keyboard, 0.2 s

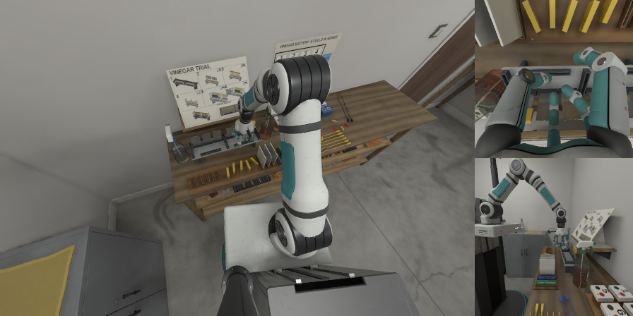R 32 724 589, -5 100 6, -82 -7 57, 27, tips 0 -20 147, 58 -19 147, 13 18 147, -13 19 147, -58 -19 147. Base. Head -5 58. Camera 892, 0 85 53, 100 0 0

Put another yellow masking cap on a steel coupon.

> a18 f21 s36 q9
